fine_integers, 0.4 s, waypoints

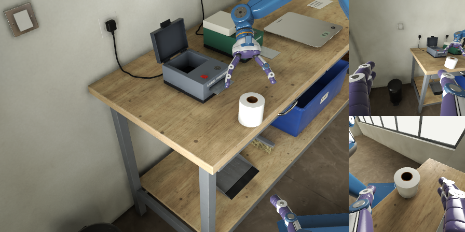R 491 -260 1017, 0 82 -57, 100 0 0, 126, tips 0 -75 146, 12 74 147, -12 74 147. L 604 323 1128, 57 -80 -18, -82 -57 -4, 126, tips 0 75 145, 12 -74 147, -12 -74 147. Camera 701 655 1680, 4 -75 -66, -100 1 -7
49130,-26027,101675,-16383,-16432,-8586,12610,0,-7501,14553,1152,7377,14668,-1151,7376,14669,60438,32293,112846,18115,-9823,15373,12610,0,7511,14546,1152,-7407,14654,-1152,-7407,14654

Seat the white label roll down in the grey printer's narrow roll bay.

49280,-23965,99023,-16385,-16435,-8585,10807,0,-6301,14553,1151,6177,14668,-1151,6176,14669,60486,32321,112800,18121,-9812,15378,12610,0,7511,14546,1152,-7406,14654,-1151,-7407,14654
